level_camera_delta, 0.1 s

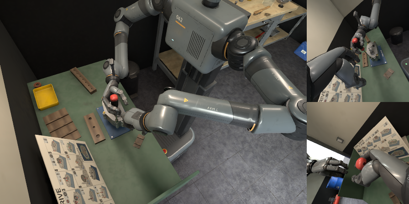R -68 660 429, 72 -1 -70, -67 25 -70, 26, tips 17 25 124, 25 68 125, 6 68 125, -15 74 121. L 1 642 327, -1 100 0, 79 1 -62, 58, tips 16 -9 124, 27 -84 125, 6 -84 125, -13 -40 67. Base. Camera 1807, 8 82 57, 99 -10 0

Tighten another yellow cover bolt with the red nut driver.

R504499512502461500501t500499500i500500500m500501500r500496500 L501500499500500500501t500500500i501500500m500500500r500500500 B500500500
